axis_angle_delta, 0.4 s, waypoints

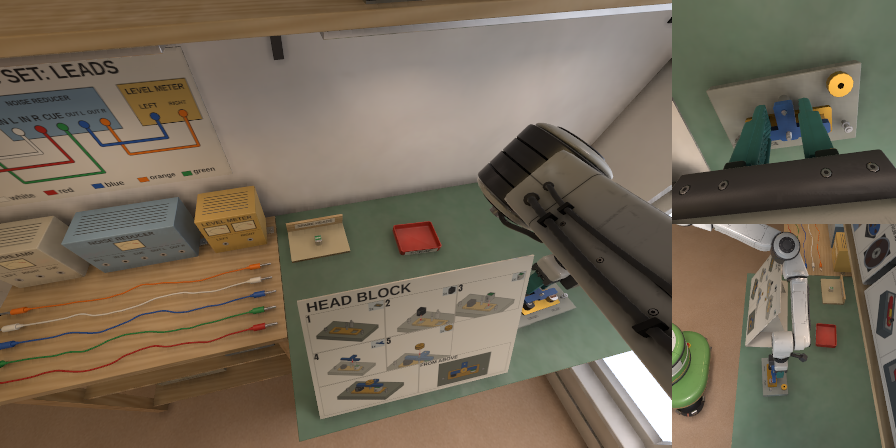R 667 -366 56, 0 0 -100, 6 -100 0, 32. Base. Camera 514 178 680, 58 -14 -80, -24 -97 0

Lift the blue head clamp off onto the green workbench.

position: -0.1 0.0 -0.3; gripper: 1.3
